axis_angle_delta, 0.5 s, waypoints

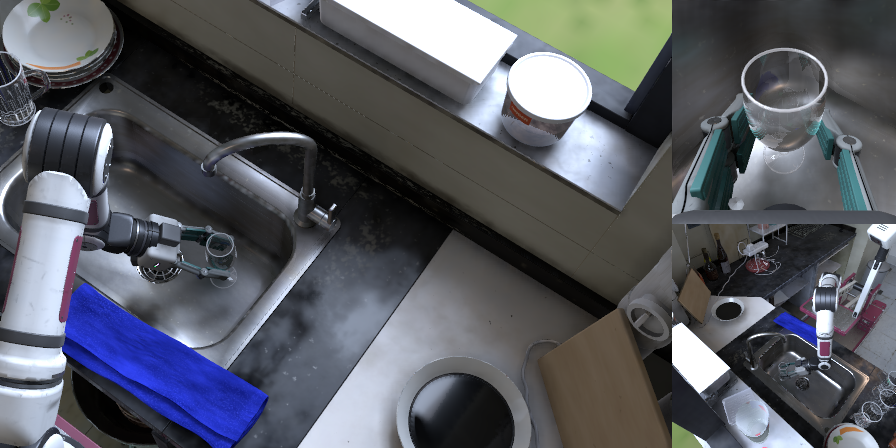R 838 72 80, 52 -67 -53, -79 -61 -1, 52. Camera 361 -397 1438, 43 22 -88, 57 -82 7

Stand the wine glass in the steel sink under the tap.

position: 0.0 0.0 0.0; rotation: -0.22 -0.73 0.65 0.4; gripper: 7.3
